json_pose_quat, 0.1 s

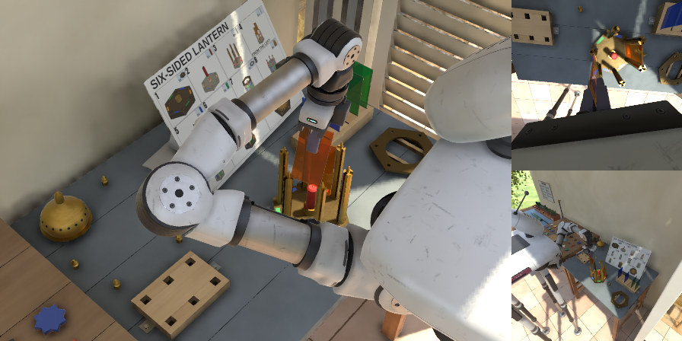R 510 -163 285, 8 2 -100, 24 -97 0, 2. Base. Camera 74 600 1123, 41 -56 -72, -80 -60 1
{"arm": {"position": [0.510, -0.163, 0.285], "rotation": [0.005, -0.992, -0.120, -0.043], "gripper": 0.002}, "base": [0.000, 0.000, 0.000]}

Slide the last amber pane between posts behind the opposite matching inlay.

{"arm": {"position": [0.510, -0.163, 0.281], "rotation": [0.005, -0.992, -0.120, -0.040], "gripper": 0.000}}
